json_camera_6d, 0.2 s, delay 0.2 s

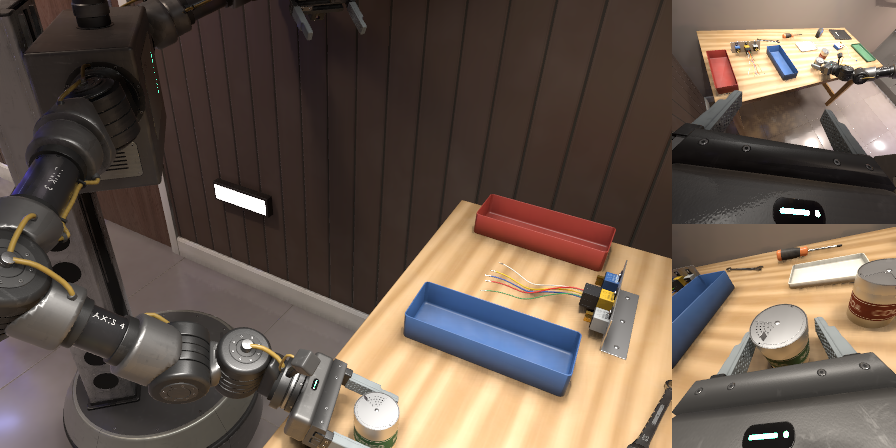R 62 272 702, 91 41 -1, -25 54 -80, 82. L -1 -395 1069, 38 85 -38, -90 23 -37, 110. Camera 1448, 0 -83 -55
{"right": {"position": [0.062, 0.272, 0.702], "rotation": [0.325, -0.734, -0.597, -0.253, 0.541, -0.802], "gripper": 0.082}, "left": {"position": [-0.001, -0.395, 1.069], "rotation": [0.229, -0.479, -0.847, -0.898, 0.232, -0.374], "gripper": 0.110}}

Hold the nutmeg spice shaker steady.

{"right": {"position": [0.062, 0.272, 0.703], "rotation": [0.325, -0.735, -0.595, -0.257, 0.537, -0.803], "gripper": 0.055}, "left": {"position": [-0.001, -0.395, 1.069], "rotation": [0.229, -0.479, -0.847, -0.898, 0.232, -0.374], "gripper": 0.110}}
